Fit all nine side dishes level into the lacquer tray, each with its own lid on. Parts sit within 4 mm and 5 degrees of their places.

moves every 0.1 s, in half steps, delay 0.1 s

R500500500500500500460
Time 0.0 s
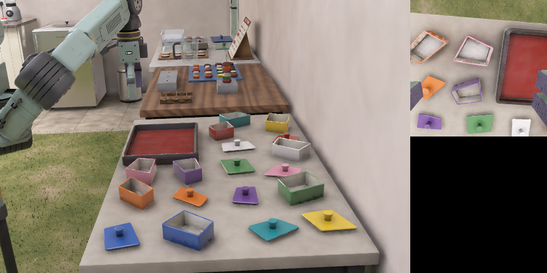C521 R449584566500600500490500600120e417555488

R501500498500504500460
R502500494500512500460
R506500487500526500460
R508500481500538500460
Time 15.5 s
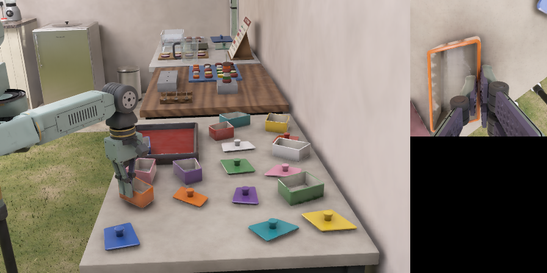C521 R447635522500600500433500426003e384581459

R519432547500470500500
R529438571501454498500
R535454589500442500500
R539470597500436500500
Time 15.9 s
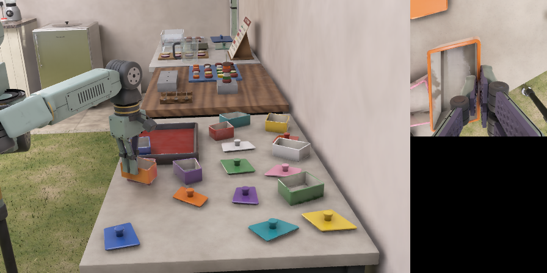C521 R451622532500600500450500414003e393575463

R541482604501432498500
R539492603501434498500e601508563
R539496603501432498500
R539500600501434498500
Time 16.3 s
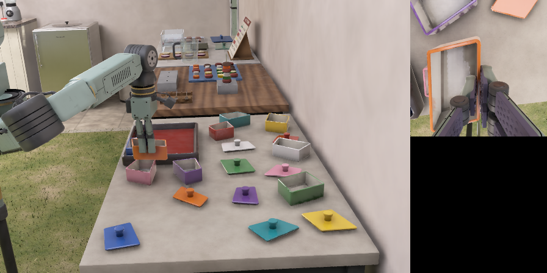C521 R459617552500600500495500400003e415573476

R539500600501434498500
R539500603501432498500
R539500603501434498500
R539500603503434500500
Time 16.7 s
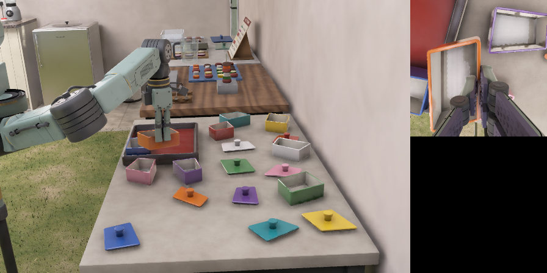C521 R467617573500600499542499409003e433575492

R541500604503432500500
R541500601501432498500
R539502600501434498500
R539504600501434498500e528492598
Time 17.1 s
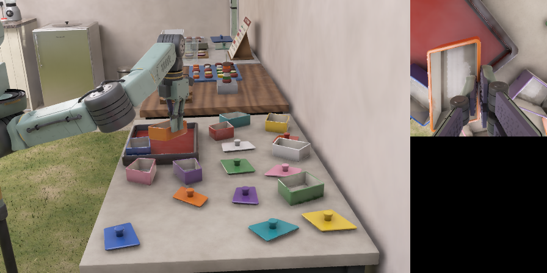C521 R476617595499600500579500439003e445577513

R542510600501434498500e521490600
R540514596501436498500
R533522582501446498500
R527528561501460498500
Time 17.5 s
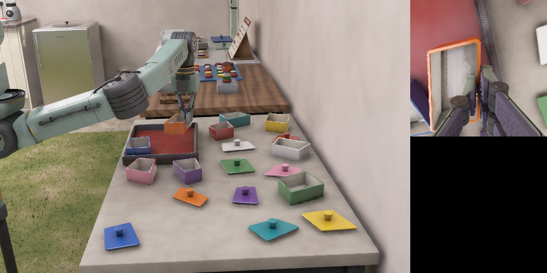C521 R484619616499600499598501482003e451577534

R516530534501476498500
R507530514501490498500
R503518500
R503506497
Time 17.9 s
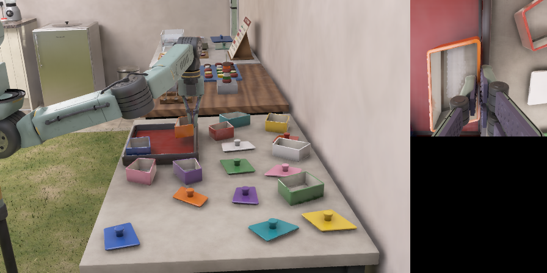C521 R487625625500600500600500502003e452581543

hold
hold
R500508500
R500516500
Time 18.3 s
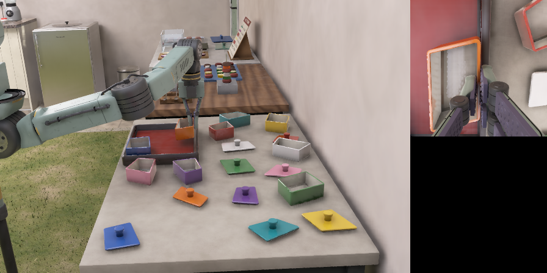C521 R487626624500600500600500502003e452581542

R500524500
R500526500
R500524500
R500520500
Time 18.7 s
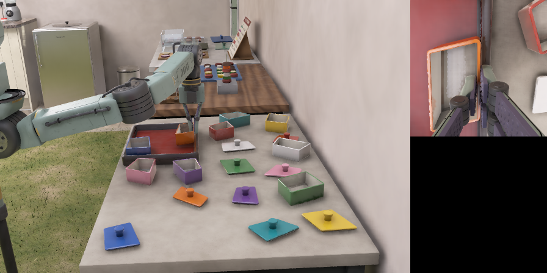C521 R487632624500600500600500502003e453583542

hold
R500504500500498500514
hold
hold
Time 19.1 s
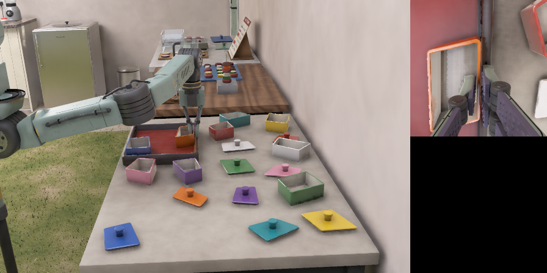C521 R487633624500600500600500503010e453585541

hold
hold
hold
R500492500
R500480500
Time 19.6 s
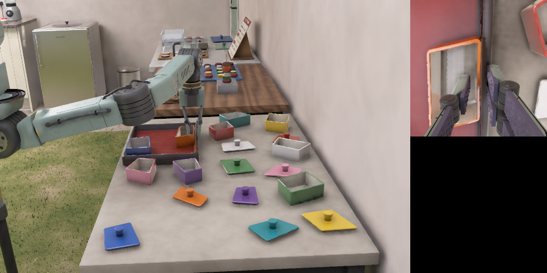C521 R487634624500600500600500503020e453585541

R500466500
R500458500
R500462500
R500472500
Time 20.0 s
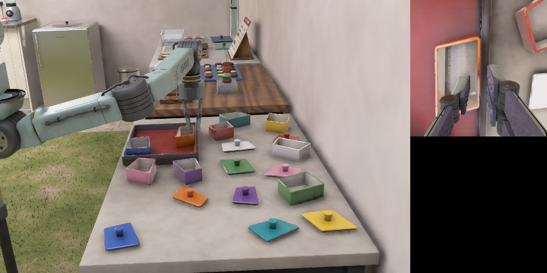C521 R487626624500600500600500503020e452582542

R500488500
R500496500
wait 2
B502502499
B509507496
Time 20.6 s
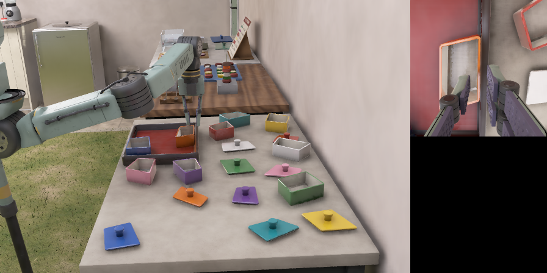C521 R487624624500600500600500503020e452580543

B519515493
B529524489
B538531486
B544535483
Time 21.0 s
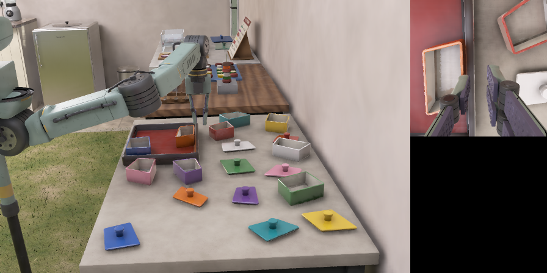C521 R495624627501600500600499501020e458580546

B548537482
B548538481
B548538481
B544536483
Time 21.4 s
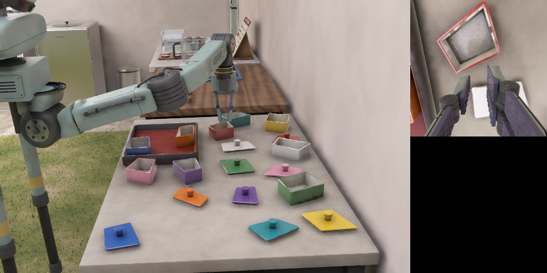C521 R517624634500600500600500496020e476580555

B539531485
B530524488
B522518491
B511509496
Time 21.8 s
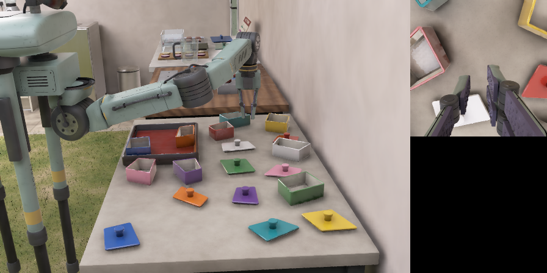C521 R537624639500600500600500491020e492580562

hold
hold
hold
hold
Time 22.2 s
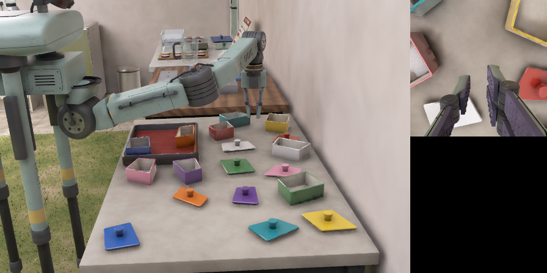C521 R540624640500600500600500491020e495580564

hold
hold
R503498503500494500500
R507496504500486500500
R511494506500474500500
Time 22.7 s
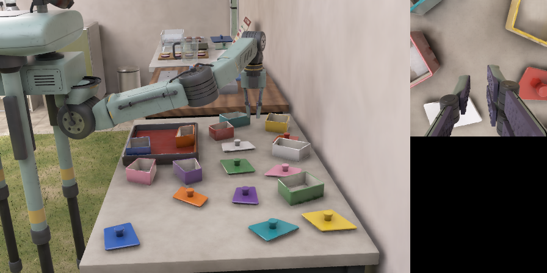C521 R540624640500600500600500492020e495580564

R515496510500464500508
R521498512500450500500
R524498515500444500500
R528498516500438500500
